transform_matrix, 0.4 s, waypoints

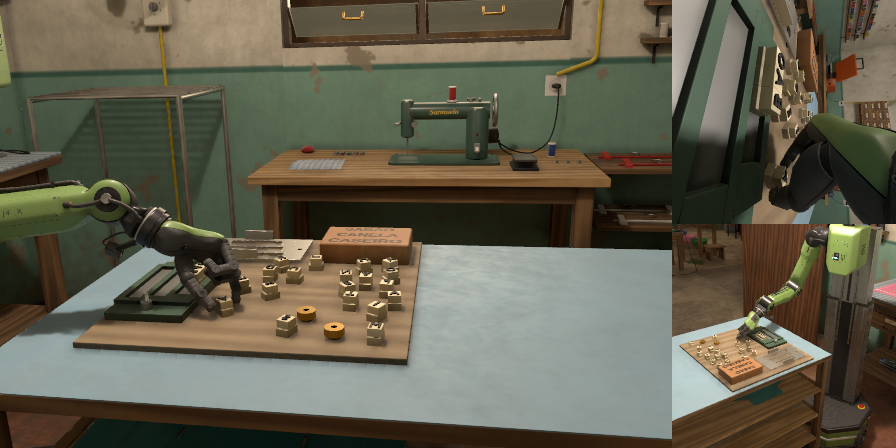R 516 -350 33, 36 -62 -70, 87 50 0, 15, tips 15 26 125, 15 68 126, 6 43 74, -10 41 66. Base. Camera 576 -1283 407, 12 95 -27, 99 -13 -3
matrix: -0.348 0.866 0.360 0.516 0.603 0.500 -0.621 -0.350 -0.718 0.001 -0.696 0.033; gripper: 0.015; thumb: 0.015 0.026 0.125; index: 0.015 0.068 0.126; middle: 0.006 0.043 0.074; ring: -0.010 0.041 0.066
base: 0.000 0.000 0.000

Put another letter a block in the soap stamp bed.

matrix: -0.267 0.941 0.208 0.516 0.751 0.338 -0.567 -0.350 -0.604 0.005 -0.797 0.049; index: 0.016 0.068 0.126; middle: 0.007 0.044 0.073
